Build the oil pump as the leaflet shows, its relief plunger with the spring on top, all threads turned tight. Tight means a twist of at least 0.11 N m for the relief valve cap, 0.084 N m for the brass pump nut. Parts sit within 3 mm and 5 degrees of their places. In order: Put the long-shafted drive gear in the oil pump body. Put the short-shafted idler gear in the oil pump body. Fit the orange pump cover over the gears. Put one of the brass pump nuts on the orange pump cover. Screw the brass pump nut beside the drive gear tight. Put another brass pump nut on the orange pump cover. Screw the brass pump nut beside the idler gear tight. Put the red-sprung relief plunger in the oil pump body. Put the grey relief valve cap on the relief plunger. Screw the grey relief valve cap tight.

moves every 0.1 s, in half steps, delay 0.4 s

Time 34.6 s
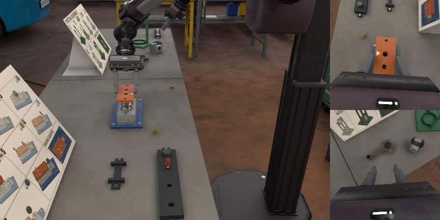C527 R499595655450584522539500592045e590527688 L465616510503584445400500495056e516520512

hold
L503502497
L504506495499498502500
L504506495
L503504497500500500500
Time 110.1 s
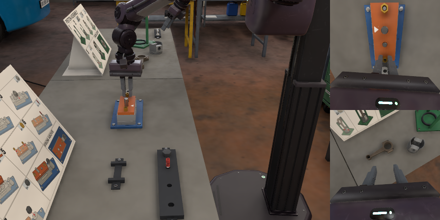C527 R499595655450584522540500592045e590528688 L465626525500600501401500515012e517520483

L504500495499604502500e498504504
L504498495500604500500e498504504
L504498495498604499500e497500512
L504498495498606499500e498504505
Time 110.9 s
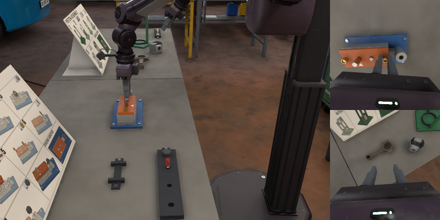C527 R499595655450584522540500592045e590528688 L464626525500600500518500598012e517520484

L503500493497606501500e498502504
L503500493497604501500e498504505
L503500493500604500500
L503500493500604500500
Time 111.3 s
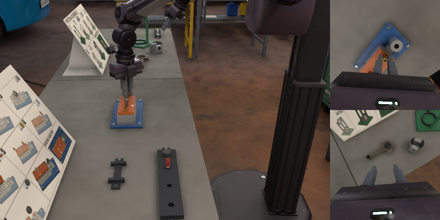C527 R499595656450584522540500592045e590528688 L465626525500600501584500555012e517520484

L503498493498580499500
L503498493497538501500
hold
hold
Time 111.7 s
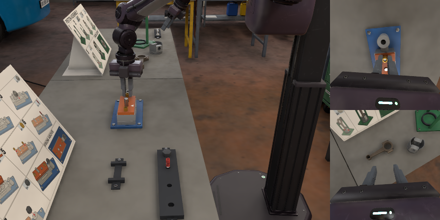C527 R499595655450584522539500592045e590528688 L465626525500600501597501477012e517519484

L503498493498500499510
L503498493498500499509
hold
hold
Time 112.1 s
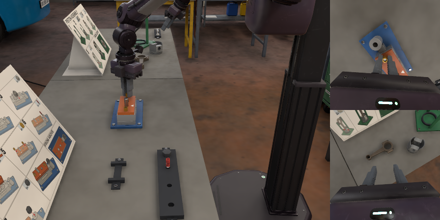C527 R499595656450584522540500592045e590528688 L465626525500600501582501443012e517516486

hold
hold
L502500501500492500500
L502500501500454500500
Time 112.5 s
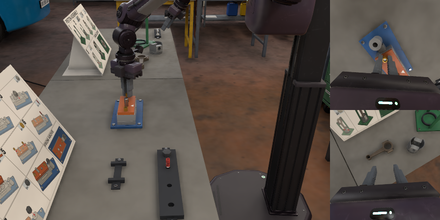C527 R499595656450584522539500592045e590528688 L465626525500600500582500443014e517516486

L501498498500414500500
L502498496502398501500
L503500499501396503500
L503500497500396500500
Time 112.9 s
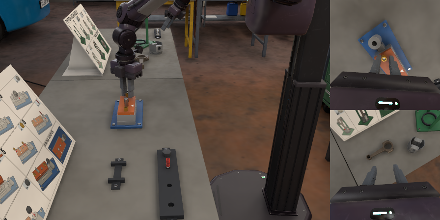C527 R499595655450584522539500592045e590528688 L465626524500600500584500445021e517516486

L503498499500396500500
L501498498500394500500
L503500499500394500500
L503500499500396500500
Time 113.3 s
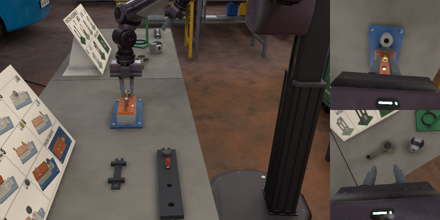C527 R499595655450584522540500592045e590528688 L465626524499600500599501514021e517522482

L503498499500396500500
L503498497500396500500e502516501
L503500497500396500500e500504504
L501498498500396500500
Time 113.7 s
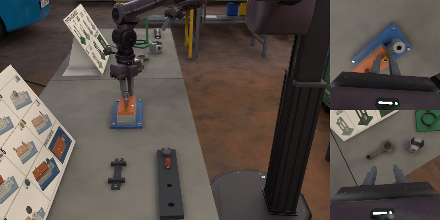C527 R499595655450584522539500592045e590528688 L465626525500600500558500581021e518528480

L502498501500396500500e499502508
L503500497500394500500e497498507
L503498499500394500500e499498506
L503498497500396500500e497500507
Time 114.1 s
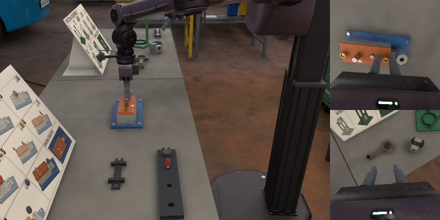C527 R499595655450584522539500592045e590528688 L465626524500600500482500598021e518531479

L503498499500396500500
L501498498500394500500e499504506
L502500496500394500500e499498506
L503498499500396500500e499498506
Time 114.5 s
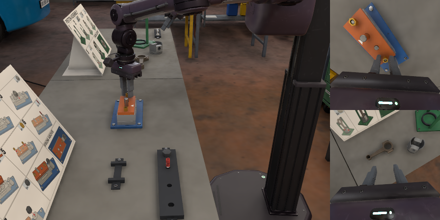C527 R499595655450584522539500592045e590528688 L465626524500600500416500555021e518531480

L503498497500396500500e497500507
L503498497500396500500e497500507
L503498499500396500500e499504506
L503500499500396500500e499508506
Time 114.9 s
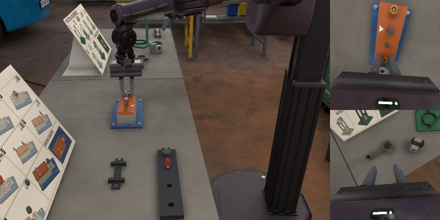C527 R499595655450584522539500592045e590528688 L465626525500600500402500478021e518531480

L503500497500402500500e497500507
L503500497500438500500
hold
hold
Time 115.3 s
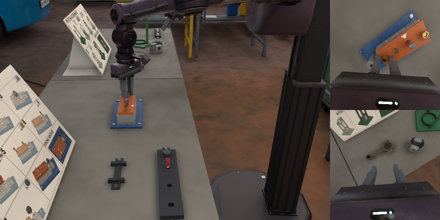C527 R499595655450584522539500592045e590528688 L465626525500600500448500415021e518531480

L502498496
L502498496502500501479
hold
L503498499500500500500
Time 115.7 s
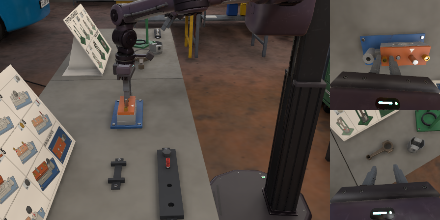C527 R499595655450584522539500592045e590528688 L465626525500600500493500400021e518531480

hold
hold
hold
L502498495500508500500
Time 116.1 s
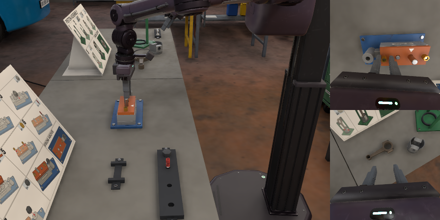C527 R499595655450584522539500592045e590528688 L465626524500600501493501400021e518531479

L502498495500544500500e495486511
L502498495500584500500
L502500495499602502500
L502500495499606502500
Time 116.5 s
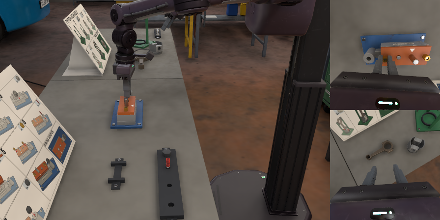C527 R499595656450584522540500592045e590528688 L465626525500600500493500400012e518531479

L502498495499606502500e497472516
L502498495497606501500
L502498495497606501500
L502498495500606500500
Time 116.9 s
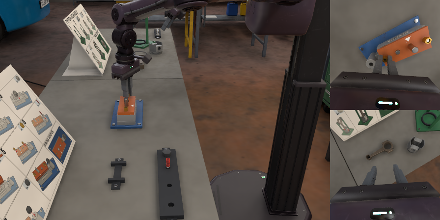C527 R499595656450584522539500592045e590528688 L465626525500600501443500418012e518528480

L502498495500606500500
L502498495497608501500e499496508
L504500495499606502500e499510506
L504498495500606500500e499506502
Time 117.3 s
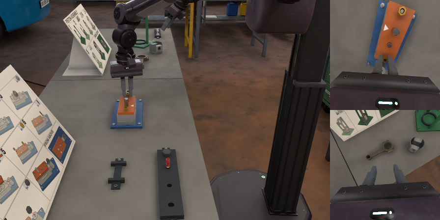C527 R499595655450584522539500592045e590527688 L465626525500600501401500484012e517522483

L504500495500606500500e498500504
L504500495500606500500e498502510
L504498495499606502500e499500508
L504498495499606502500e499504508
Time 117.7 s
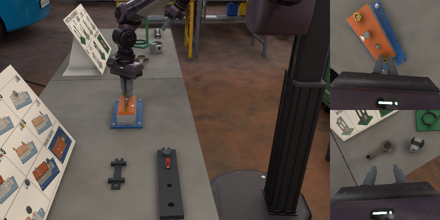C527 R499595655450584522539500592045e590528688 L465626525500600501420499560012e517520483

L504498495500606500500e498508504
L504498495500606500500e498508504
L504498495500606500500
L504500495500606500500e498498510
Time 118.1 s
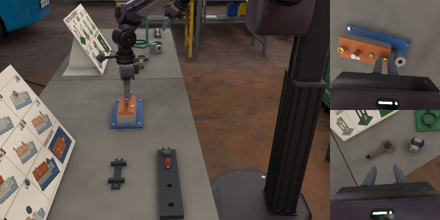C527 R499595655450584522539500592045e590528688 L465626525500600501488499599012e517520484

L502500495500606500500e498508505
L503500493499606502500e499506502
L503500493499606502500e499504508
L503500493498606499500e498506505
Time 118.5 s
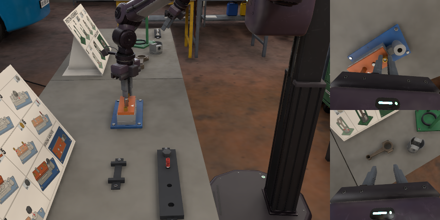C527 R499595655450584522540500592045e590528688 L465626525500600501563500577012e517520484

L502500495498604499500e497498512
L502498495498598499500
L502498495497562501500
hold
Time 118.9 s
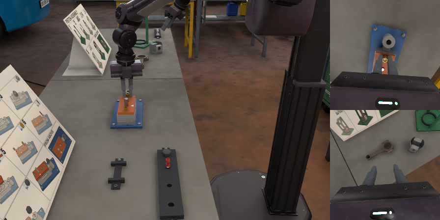C527 R499595656450584522540500592045e590528688 L465626525499600501600501507012e517520484

hold
L502498495500500500500
hold
L502498495500500500510
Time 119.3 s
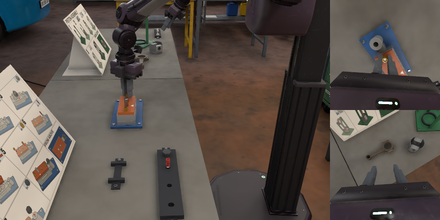C527 R499595655450584522539500592045e590528688 L465626525500600500583500445012e517518485

L502498495500500500509
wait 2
L503500499500492500500
L503500499500456500500
L503498499500416500500
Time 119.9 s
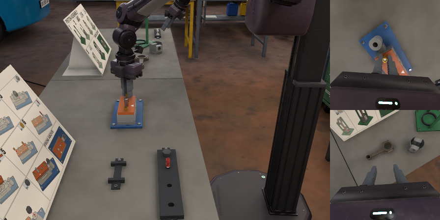C527 R499595655450584522539500592045e590528688 L465626525500600500583500443017e517518485

L503498497500398500500
L503500497500396500500
L503500499500396500500
L503498499500394500500
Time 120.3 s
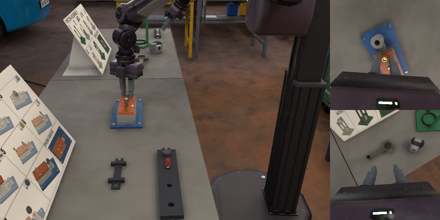C527 R499595655450584522539500592045e590528688 L465626524500600500593500464021e517519484

L503498499500394500500
L503500499500396500500
L501500498500396500500
L502498496499396502500
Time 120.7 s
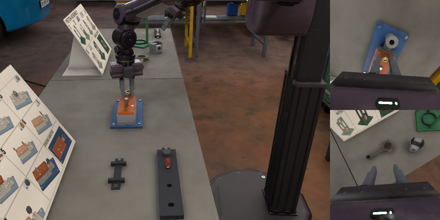C527 R499595655450584522539500592045e590528688 L465626524500600500591500542021e517525482

L503498497499396502500e502506501
L503498499502394501500
L503498499500396500500e499502508
L503500497500396500500e496496509
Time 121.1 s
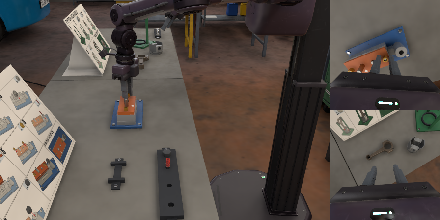C527 R499595655450584522539500592045e590528688 L465626525500600500532500595021e518530480

L500498500500396500500e498498510
L503500497500394500500e496498509
L503498499500394500500
L503498499502396501500e498504504
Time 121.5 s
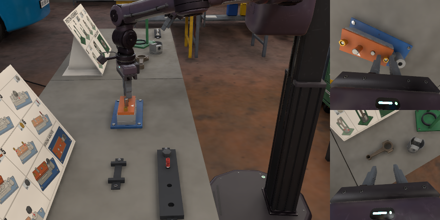C527 R499595655450584522539500592045e590528688 L465626524500600500454500589021e518532479

L503500497500396500500e499502506
L502498496500396500500e496498509
L503500499500394500500e499500508
L503498499500394500500e500506504
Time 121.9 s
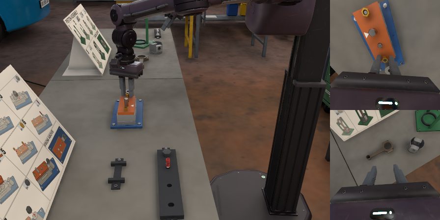C527 R499595655450584522540500592045e590528688 L465626525500600500404500528021e518531480

L503498497500396500500e497502507
L502498496500396500500e499502506
L501498498502394501500e498500505
L503500497502402501500
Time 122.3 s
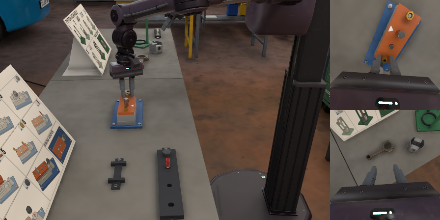C527 R499595655450584522539500592045e590528688 L465626525500600500413500450021e518531480

L503498497500440500500
hold
L503498499500498500500
hold
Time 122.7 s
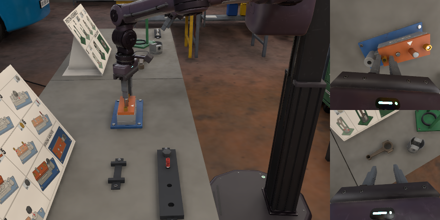C527 R499595655450584522539500592045e590528688 L465626524500600500475500403021e518531480

L503498499500500500479
hold
hold
hold
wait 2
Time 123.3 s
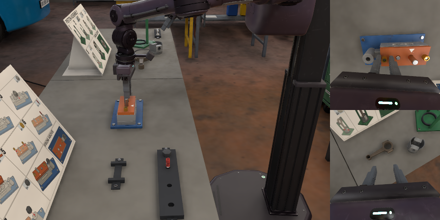C527 R499595655450584522539500592045e590528688 L465626524500600500493500400021e518532479

L502500496500508500500
L502500496500544500500
L502500496500582500500e497478512
L502500496500600500500
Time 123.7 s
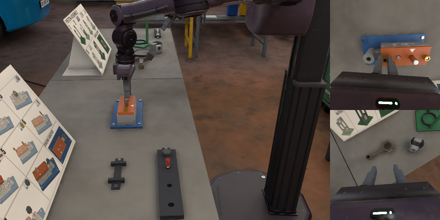C527 R499595656450584522540500592045e590528688 L465626525500600500493500400012e518533479

L502500496500604500500
L502500496499604502500
L502500496499604502500e494474513
L502500496500604500500
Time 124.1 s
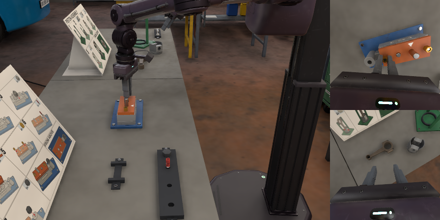C527 R499595655450584522540500592045e590528688 L465626525500600500461500408012e518530480

L502500496500604500500
L503500497500602500500
L503500497499602502500
L503500497500604500500e498498510
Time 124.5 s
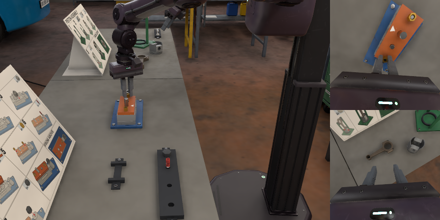C527 R499595655450584522539500592045e590528688 L465626525500600500407500464012e517525482

L504500495500604500500e499504502
L504500495500604500500e499502502
L504500495500602500500e498508504
L504500495500602500500
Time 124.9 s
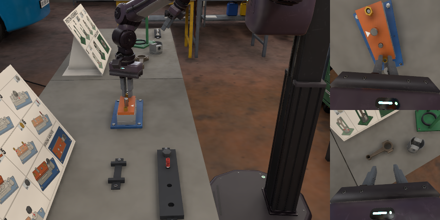C527 R499595655450584522539500592045e590528688 L465626525500600500409500541012e517520484

L504500495500604500500e498500510
L504500495500604500500e498508504
L504500495500602500500e498510504
L505500494499602502500e499504502
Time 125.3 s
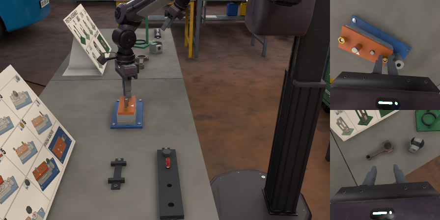C527 R499595656450584522540500592045e590528688 L464626525500600500465500594012e517520484

L505500494499604502500e499504502
L505500494498604499500e498504505
L505500494498602499500e498504510
L503500493498602499500e498504505
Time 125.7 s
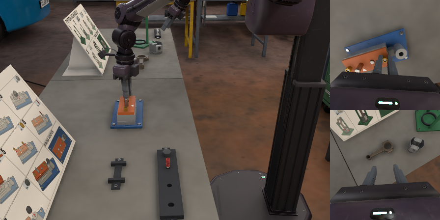C527 R499595656450584522540500592045e590528688 L464626525500600501543500591012e517520484

L503500493498596499500e498508505
L503500493498560499500e498508505
L503500493500522500500
hold
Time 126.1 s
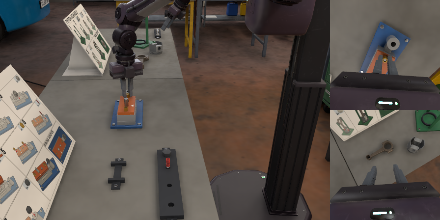C527 R499595656450584522540500592045e590528688 L465626525499600501594500533012e517520484

hold
L502498495497500501514
hold
hold
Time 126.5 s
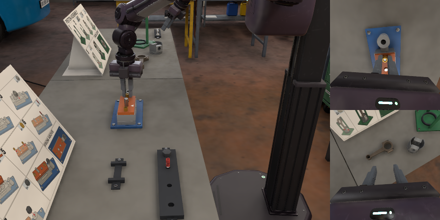C527 R499595655450584522539500592045e590528688 L465627525500600501599500487013e517521483

hold
L503498497
hold
L502496501
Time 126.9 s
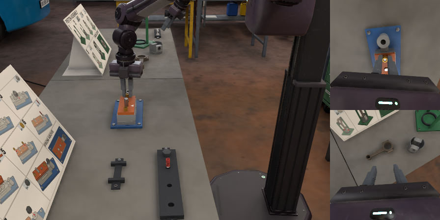C527 R499595655450584522539500592045e590528688 L465627525499600500599501487013e517521483

L502480501
L504460495500498500500
L511446476499486502500
L519442454497472507500
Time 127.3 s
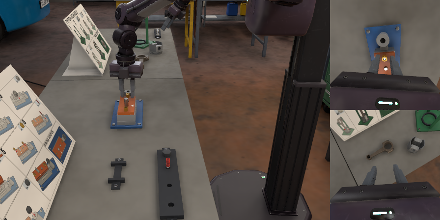C527 R499595655450584522539500592045e590528688 L465627524499600500599501487027e517521483

L528458434497456512500
L535480419498446514500
L537494409497442516500
L539498406499442517500
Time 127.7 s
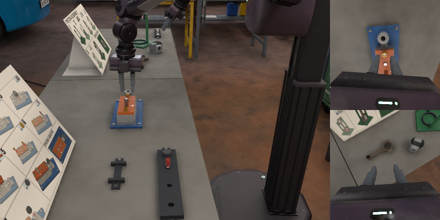C527 R499595656450584522540500592045e590528688 L465619523499600499600501491027e518516480

L540502408501442518500
L538502412502442519500
L535502413504442520500
L535502415504444520500e566514442
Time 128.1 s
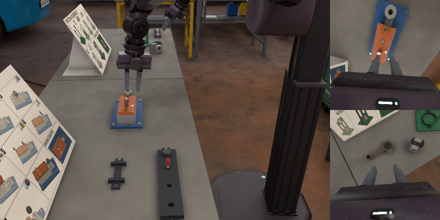C527 R499595655450584522539500592045e590528688 L472613506489599495595512529027e527514461

L536500415505444522500e570512448
L536500415507444523500e581520449
L536502415510446522500e593538450
L537500414511446525500
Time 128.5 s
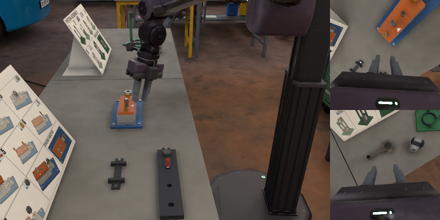C527 R499595655450584522539500592045e590528688 L480614486478597490570523568027e542517444

L538500412513446526500
L536500411514448526500
L537504414514448526500
L536508417516450527500
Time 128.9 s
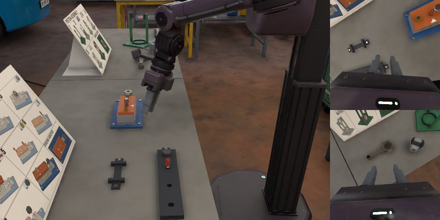C527 R499595655450584522539500592045e590528688 L487614467468593484531526591027e561522432

L531516426517456525500e589520503
L527524435514462522500e567516507
L518534455510472516500e531504503
L512538473506482511500e506494501
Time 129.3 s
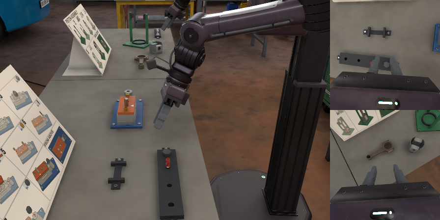C527 R499595655450584522539500592045e590528688 L495615447458588478487518598027e586529426

L508536486504492506500e492490499
L503524497e484488497
Le487494499
hold
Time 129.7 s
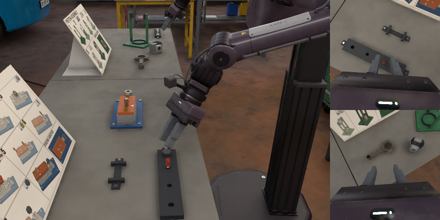C527 R499594655450584522539500592045e590528688 L500620433451583474457502590027e600531426

L502498501
hold
L502500501
L502508505
